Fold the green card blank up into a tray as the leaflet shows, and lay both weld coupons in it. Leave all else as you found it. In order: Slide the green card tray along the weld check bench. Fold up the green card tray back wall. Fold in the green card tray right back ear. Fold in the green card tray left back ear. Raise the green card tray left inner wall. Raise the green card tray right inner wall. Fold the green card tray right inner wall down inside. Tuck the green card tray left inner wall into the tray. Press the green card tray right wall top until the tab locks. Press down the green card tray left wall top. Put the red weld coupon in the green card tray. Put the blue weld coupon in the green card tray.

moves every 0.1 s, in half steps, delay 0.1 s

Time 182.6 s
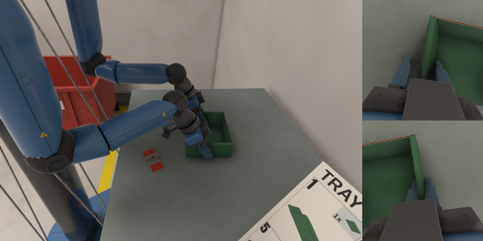C537 R527632377551586498502496400014e434580329 L527630422550587501502500400040e420580441

L501502502509498500500
R498502492 L501502506510498502500
R501500497 L501500506512500501500
R504492498 L501498506
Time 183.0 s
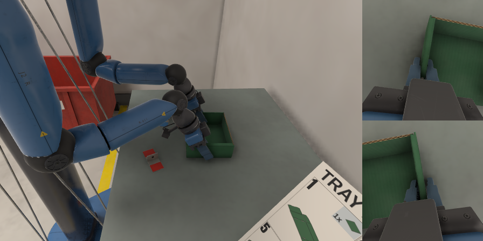C537 R527632376551586496502495400021e434580329 L527630421550587504502503400013e421580441

R502486499498500501489 L501498506
R501482502 L499498507
R501482502497500499500 L499498507504500500506
R500488500
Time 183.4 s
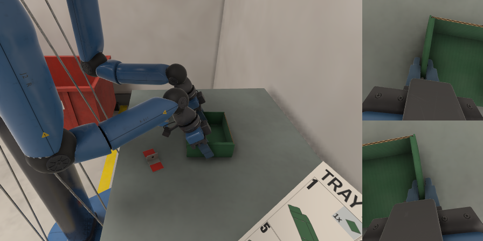C537 R528630376550587496502495400014e435580330 L527629422550587505502505400013e421580441

R499494498 L500504504
R499500498 L500506504
R501504497 L500508504
R501510497 L500512504
